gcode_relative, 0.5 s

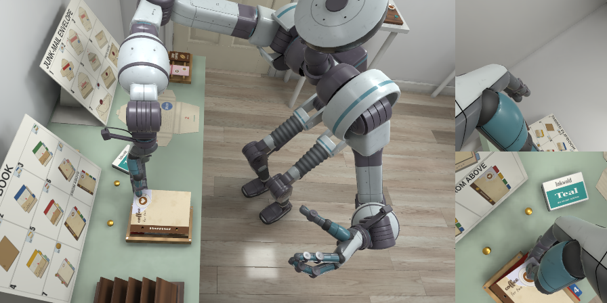R 799 58 885, 25 74 -63, -11 -62 -78, 0, tips 25 66 146, 29 81 156, 6 78 156. L 515 419 1033, 65 -76 8, -75 -65 -13, 119, tips 21 13 152, 30 -130 154, 6 -130 154. Base. Camera 928 509 1773, -41 -42 -81, -84 52 15

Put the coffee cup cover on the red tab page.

T1 G91 G1 X0.3 Y0.2 Z-8.6
